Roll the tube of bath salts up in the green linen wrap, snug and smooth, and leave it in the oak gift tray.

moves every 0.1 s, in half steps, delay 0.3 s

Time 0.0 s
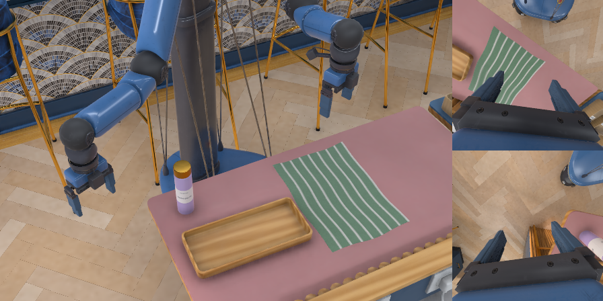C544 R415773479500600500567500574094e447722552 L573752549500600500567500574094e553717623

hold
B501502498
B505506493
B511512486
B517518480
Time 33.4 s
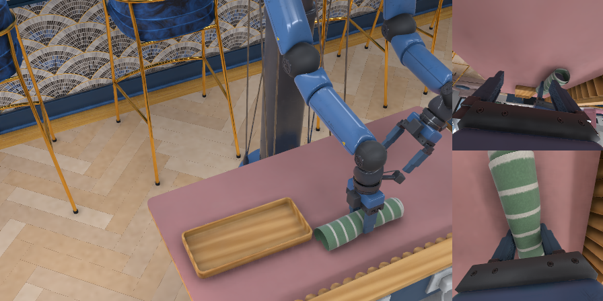C544 R588796482504599491544490411049e547718555 L615780526442577473541500409094e627732618

R434464479
R417480474502502501500
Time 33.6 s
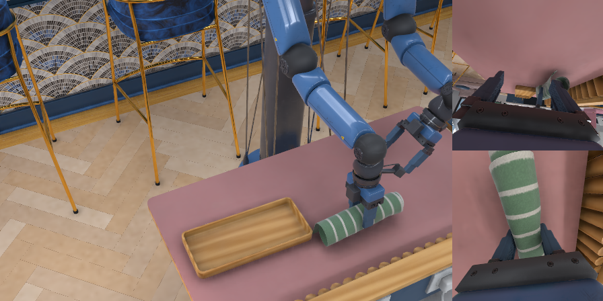C544 R586789481504599490544489411049e545719557 L615780526442577473541500409094e627732618

R411490473
R410494471502502501500
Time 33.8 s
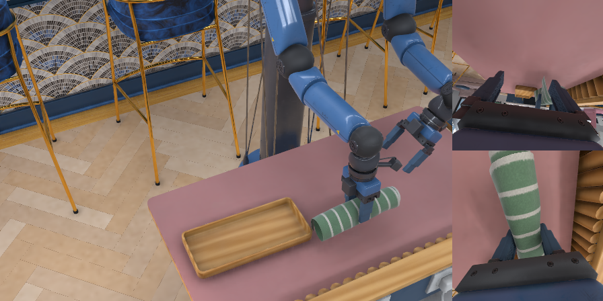C544 R581783480504599490544489411049e543720557 L615780526442577473541500409094e627732618

R411494473
R410492474502502501500
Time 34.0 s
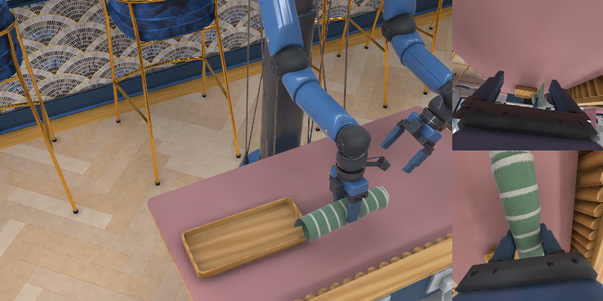C544 R572781477504599491544490411049e539721557 L615780526442577473541500409094e627732618

R410492474
R410492474
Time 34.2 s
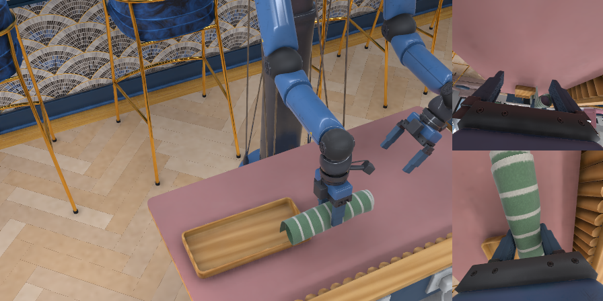C544 R562780474504600492543491410049e535721555 L615780526442577473541500409094e627732618

R412494475502502501500
R414494475
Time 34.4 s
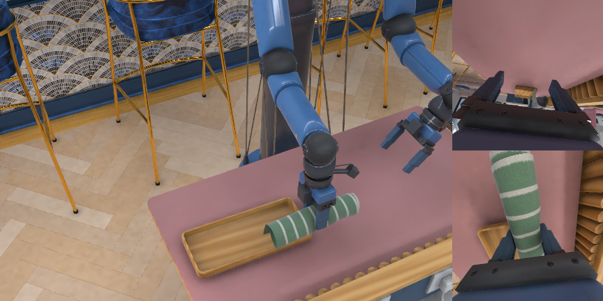C544 R550780470504600492542491410049e530720553 L615780526442577473541500409094e627732618

R417498474
R429508478
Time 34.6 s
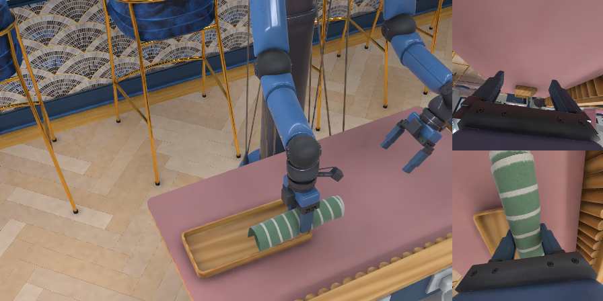C544 R542779468504600492542492410049e528720552 L615780526442577473541500409094e627732618

R441518482499502502500
R454526489
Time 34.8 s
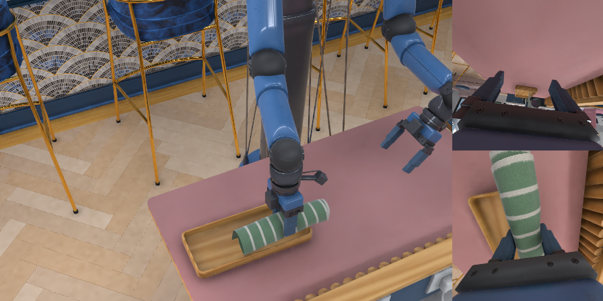C544 R533779465503600493542492409049e524718549 L615780526442577473541500409094e627732618

R465528490
R479518495500500500500
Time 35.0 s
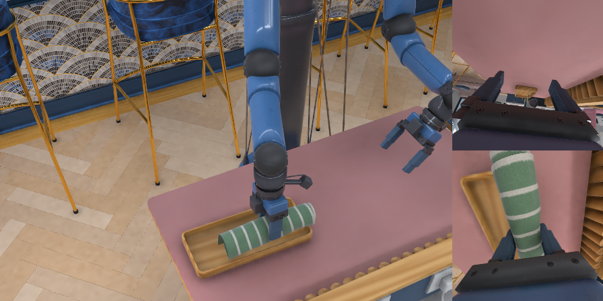C544 R524780463503600493542492409049e521717547 L615780526442577473541500409094e627732618

hold
hold
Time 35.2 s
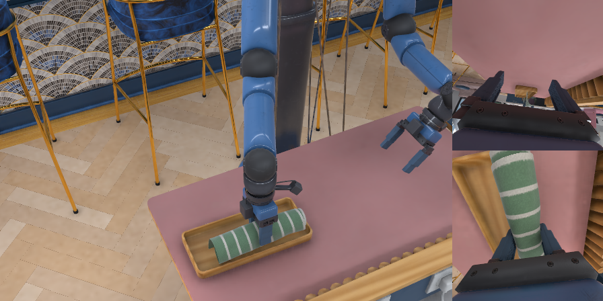C544 R519783461503600493541493409049e519715545 L615780526442577473541500409094e627732618

hold
hold
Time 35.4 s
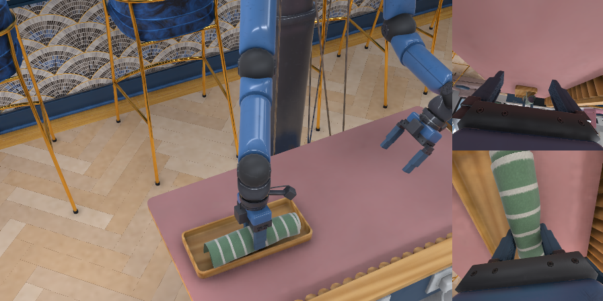C544 R516786460503600493541493409049e518714543 L615780526442577473541500409094e627732618

hold
R496512512
